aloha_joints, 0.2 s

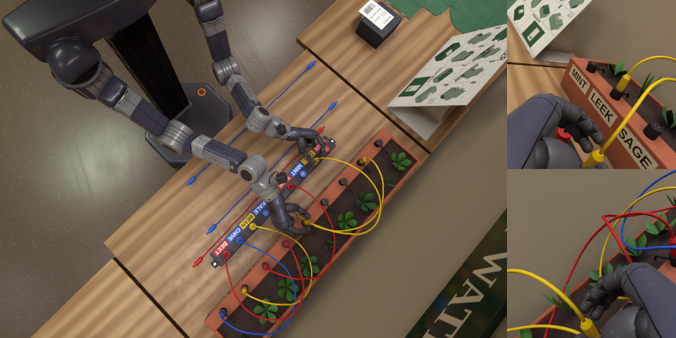R joints -16 55 -2 53 -31 -46 104, 796 -56 993, 74 48 -48, 56 -83 4, 22, tips 15 28 125, 24 65 125, 6 65 125, -10 41 64, -22 40 57. L joints -20 32 0 80 -50 -63 120, 682 136 938, 86 -20 -48, -25 -97 -4, 18, tips 15 -30 125, 25 -64 126, 6 -63 126, -10 -43 56, -22 -42 51. Torso joints 534. Base. Camera 690 -199 1932, -13 16 -98, 71 70 2
[-0.343, 0.558, -0.008, 1.404, -0.868, -1.100, 2.087, 0.19, 0.015, -0.030, 0.125, 0.025, -0.064, 0.126, 0.006, -0.063, 0.126, -0.010, -0.043, 0.056, -0.022, -0.042, 0.051, -0.271, 0.956, -0.039, 0.929, -0.543, -0.797, 1.808, 0.22, 0.015, 0.028, 0.125, 0.024, 0.065, 0.125, 0.006, 0.065, 0.125, -0.010, 0.041, 0.064, -0.022, 0.040, 0.057, 0.534, 0.000, 0.000, 0.000]

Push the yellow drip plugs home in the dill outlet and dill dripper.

[-0.350, 0.713, 0.021, 1.339, -0.744, -1.324, 1.821, 0.20, 0.016, -0.030, 0.125, 0.024, -0.064, 0.126, 0.006, -0.063, 0.126, -0.010, -0.040, 0.060, -0.022, -0.041, 0.054, -0.263, 1.114, -0.046, 0.809, -0.403, -0.999, 1.542, 0.22, 0.015, 0.029, 0.125, 0.024, 0.064, 0.126, 0.006, 0.065, 0.125, -0.010, 0.041, 0.065, -0.022, 0.040, 0.059, 0.534, 0.000, 0.000, 0.000]
